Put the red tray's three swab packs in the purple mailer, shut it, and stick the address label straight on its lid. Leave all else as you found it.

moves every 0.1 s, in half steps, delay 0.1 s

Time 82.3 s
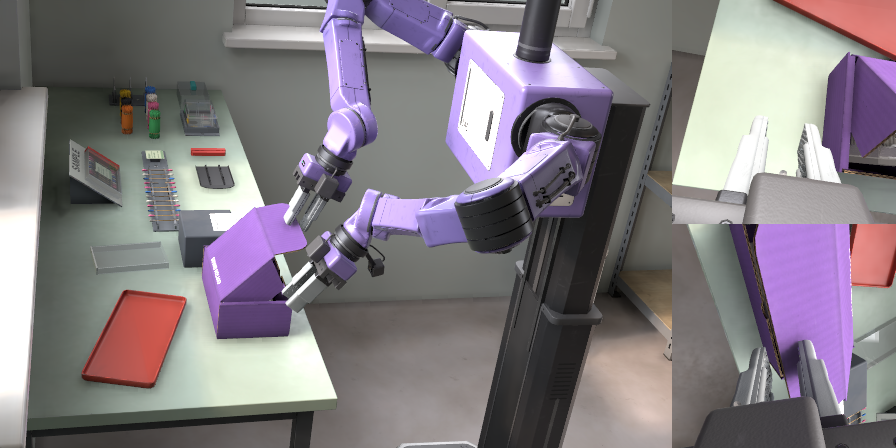C527 R504707654460591491411459478024e520609728 L501719605444582486477500597027e570636548

R504506501e497506501 L436488477511500457506e464476523
L431488484513500458500e456486533
L424490499513500458513e443496548
L413492518517502459500
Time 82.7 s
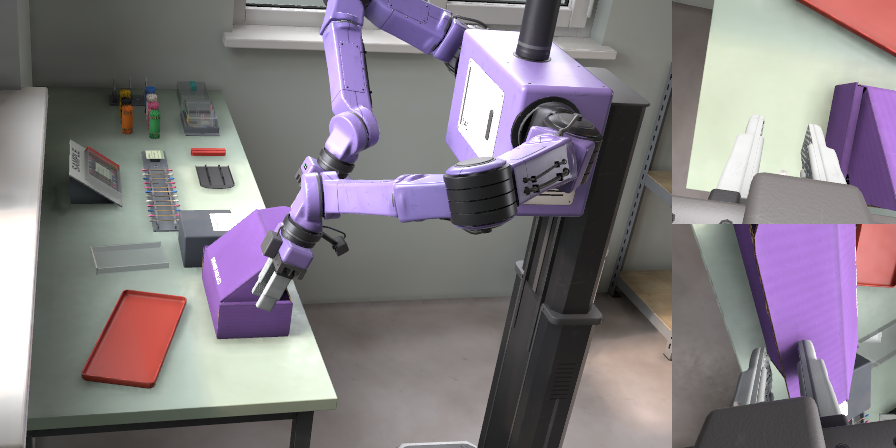C527 R505708654460591491411459478024e520610728 L488717601468595493476500597045e562633554

L406498537518502462514
L406502560520502467500
L416506581519502475512e422546619
L436512603520500486500e442550609
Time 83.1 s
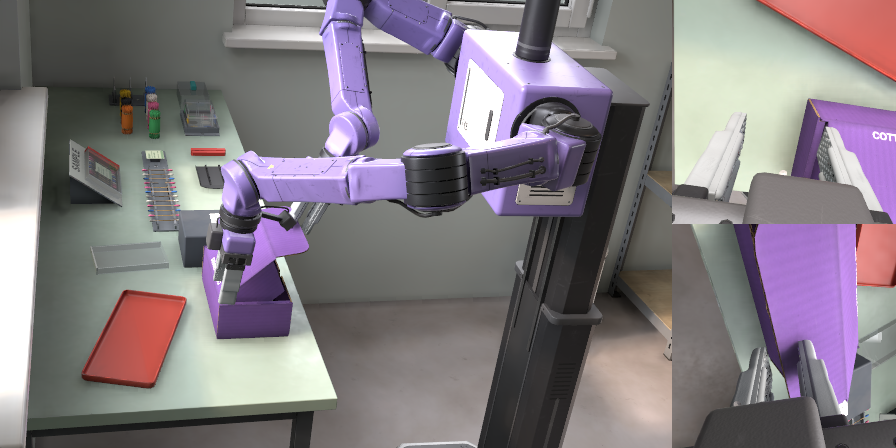C527 R504708654460591491411459478024e520610728 L471716609492600504477494597072e546638574

L457520614519500494510
L470528619516500502500
L476540615515500505500
L484564594511498504500
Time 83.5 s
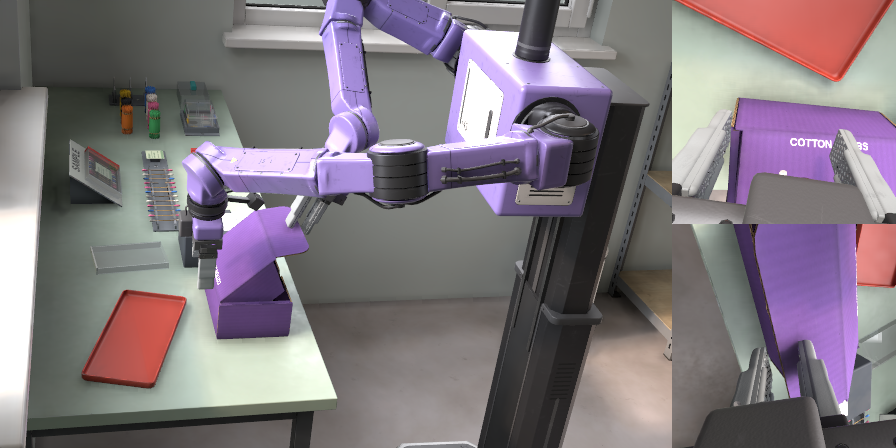C527 R505708654460591491411459478024e519610728 L463720630497599517477483596082e539645592

L491584567
L505578540
L516556521499500502503
L514528507
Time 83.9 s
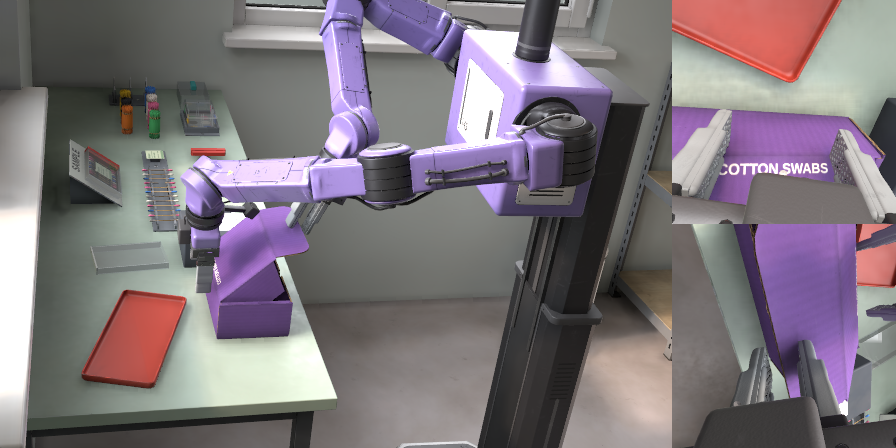C527 R504708654460591490411459478024e520610728 L462733642496598521477479595083e539653602

hold
hold
hold
hold
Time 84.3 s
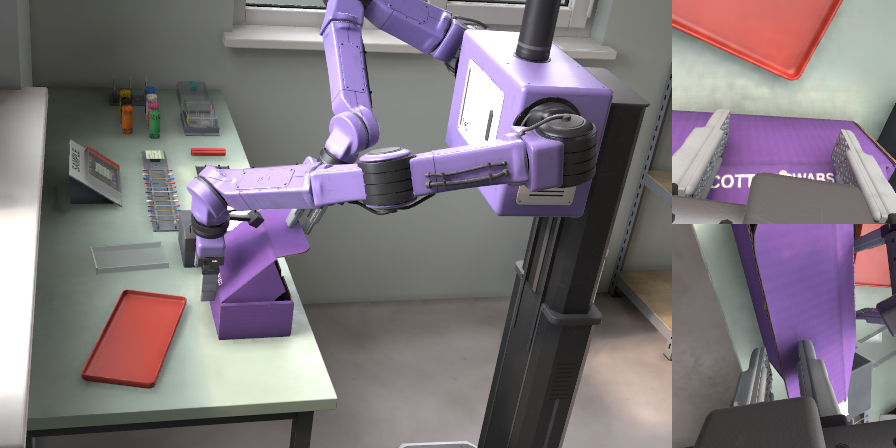C527 R505708654460591490411459478024e520610728 L463736643495598520477479595085e539653601

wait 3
R496506499500500500493
R494512498
R494526498499500502500
R494538498499500504500
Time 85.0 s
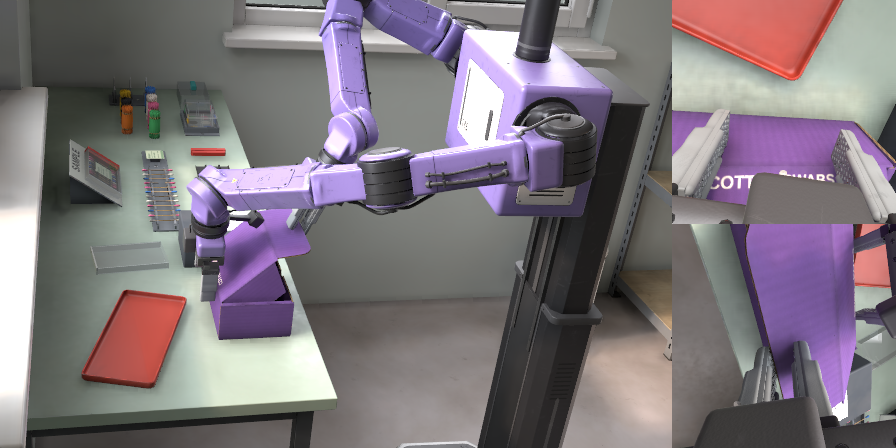C527 R504709654460591490411459478018e519611728 L463736643495598520477479595085e539653601

R490542499497500508500
R488542498498500512500 L503502499
R486538497497502514500e492530480
R486536497497502516503
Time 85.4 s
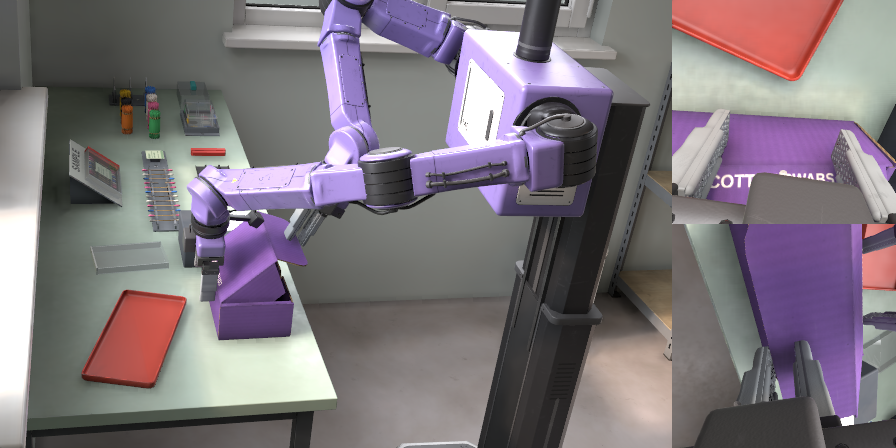C527 R503716654455589489414454478018e518615724 L463735643495598520477479595085e539653601

R484532497497500516500
R484530497497500516500
R486530497498500512500 L502502501
R490532499497500509500
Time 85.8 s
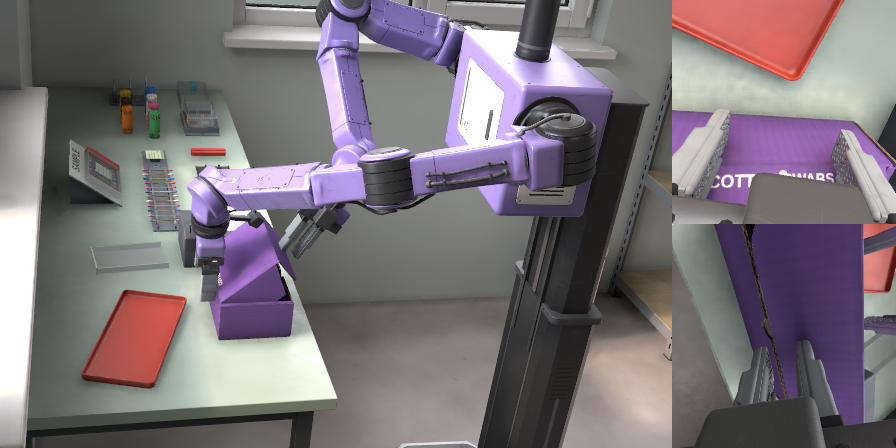C527 R501722653447584487419445480021e517620721 L463735643495598520477479595085e539653601

R492534499
R494534500
R494532500
R496530501
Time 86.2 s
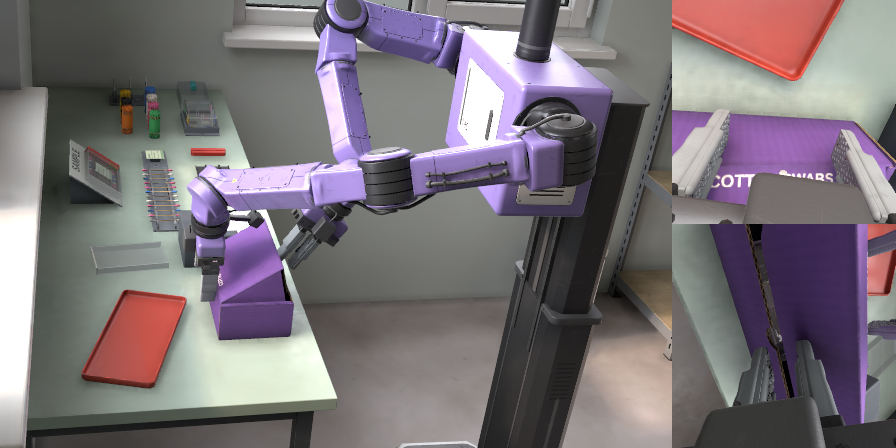C527 R500727653444582486421442480021e516624719 L463735643495598520477479595085e539653601

R496522501
hold
L501502503
hold
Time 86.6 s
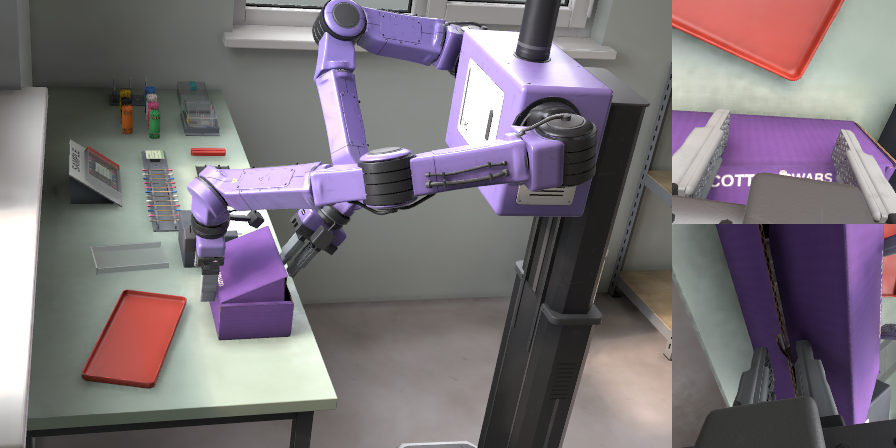C527 R500731653444582486421443480021e516626718 L463735643495598520477479595085e539653601

hold
R511494504499500504500 L500480500e500494487
R526486511497500508500 L502454501500500500495e499476472
R537480526496496518500 L511420500496500499500e498452459
R538480543493494525503 L529406502492500497495e500436451
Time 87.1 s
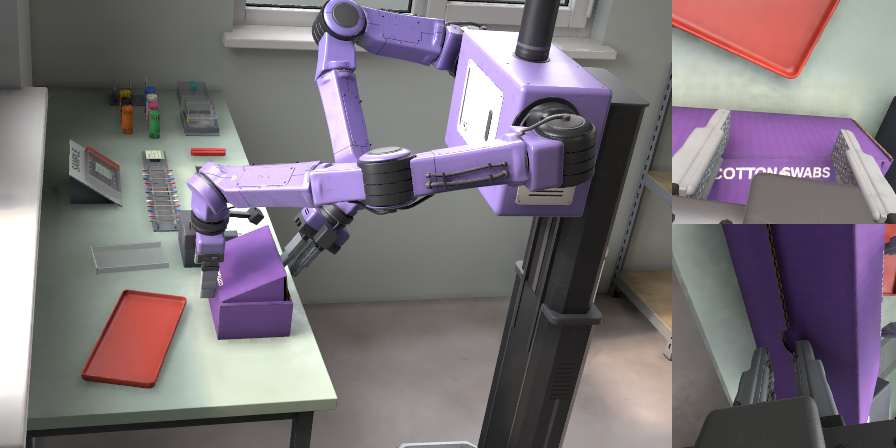C527 R503729654442580485422440481022e516625718 L463730643495598520477479595080e539649597

R513488560489492532500 L564420510484500497500e500428451
R483498572485492535500e491520543 L595448519477500494495e507430458
R465506581485490537500e491532554 L609480522473500493500e503442473
R461510586487490536500e493536557 L601502521475500491495e505456491
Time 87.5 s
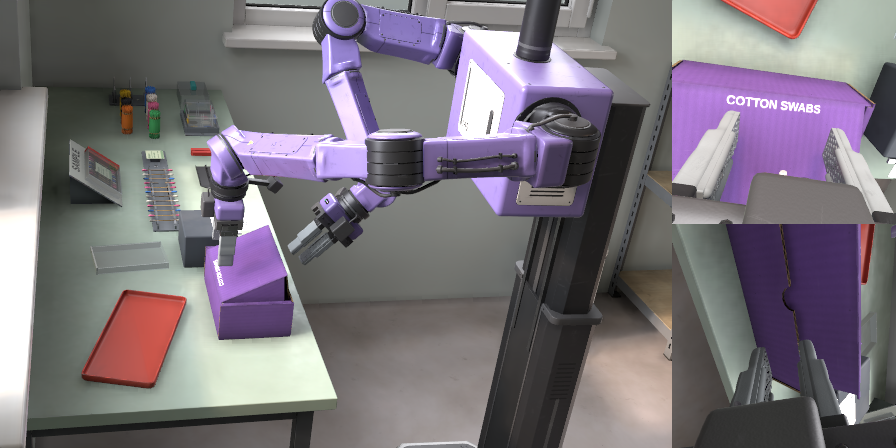C527 R504728666428565477437424482025e515628725 L476717645497600509477490597070e540636588

R462510584487490536500 L576526514485500495500e501484498
R462508582487492538503e497534537 L548542509493500495495e500506500
R462506582487492538500e499534521 L527550503e498524506
R462508582487492536500e499532502 L516550502501500498495
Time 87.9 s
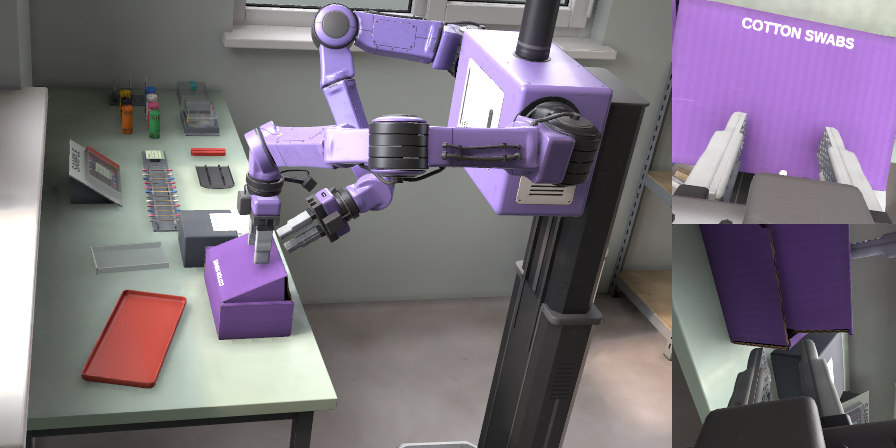C527 R497729682416544467458410486028e514634733 L489722648499600500476500597060e540635588

R462506582487492536500e498532487 L510544501
R467506580488492534500 L506536502500500500495
R473504563490492528500e501540490 L504530501
R481502546493494521500e501530496 L502524501500500500495
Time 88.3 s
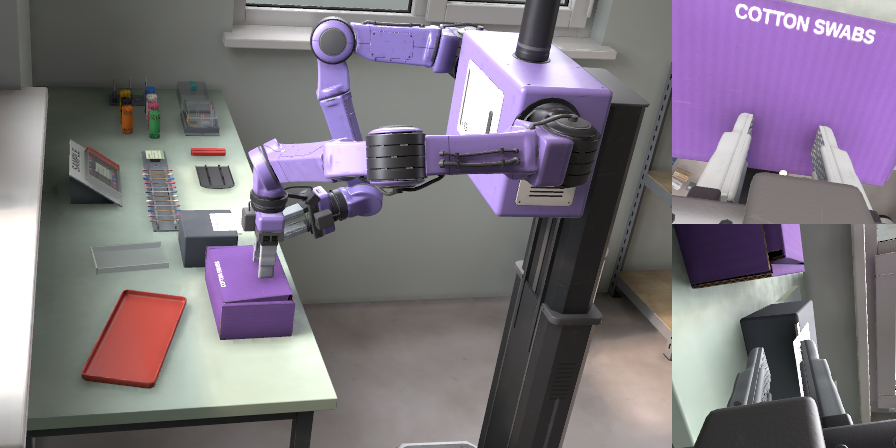C527 R490730697411521459480402492028e514640732 L491729648500600500476500597050e539640589

R489502524e501518496 L501516503
Re501510503 L502508501500500500495
hold
hold
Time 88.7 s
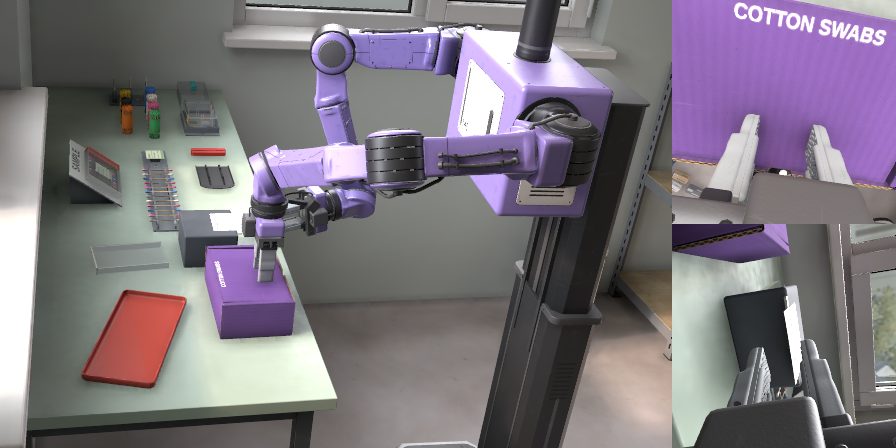C527 R488731701411514457487401494028e514642731 L491731648499600500476500597040e539640590

hold
hold
R486500497e500494483 L498484499
R472500494e501492462 L488460498
R461498490e502490446 L461432490500498500500
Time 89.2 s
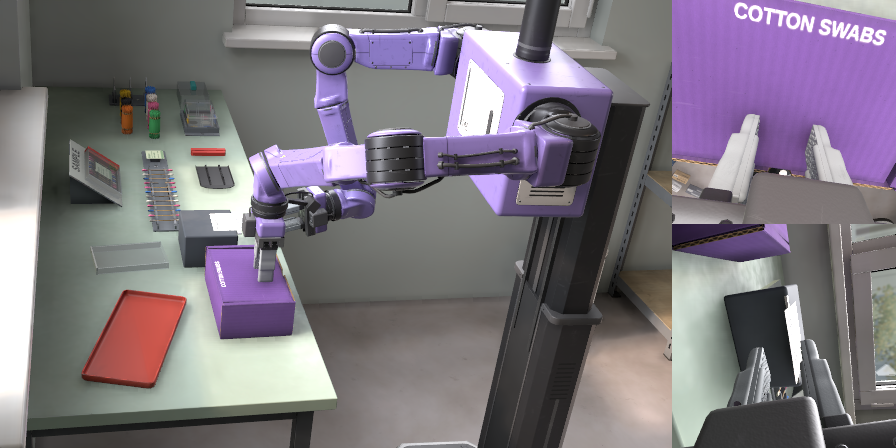C527 R487731701411514457487401494028e514642729 L490730648500600500476500597040e539638589

R459498490e504490440 L440422485
R458498487e507492439 L436432482
R462498489e507494450 L446452485
R477500494e506496466 L467474491
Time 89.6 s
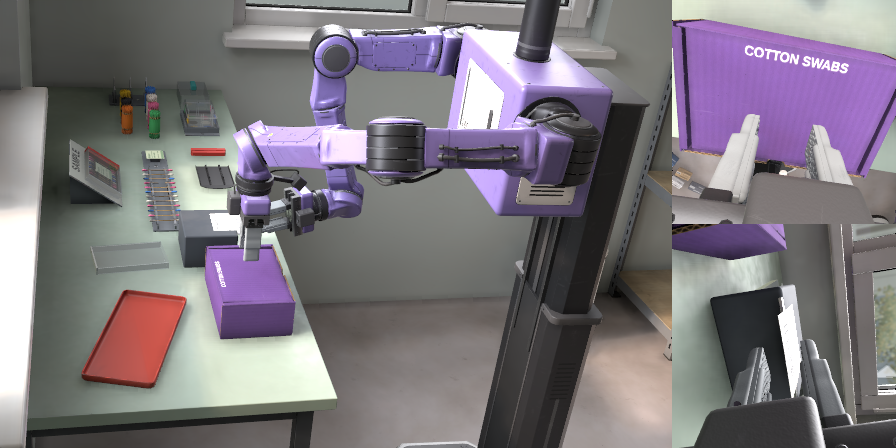C527 R479731699411514457487401494028e515640718 L480717645500600500476500597040e539635592

R490500499e503500486 L486490497
Re501502496
R502500501499500502472 L500500500
hold
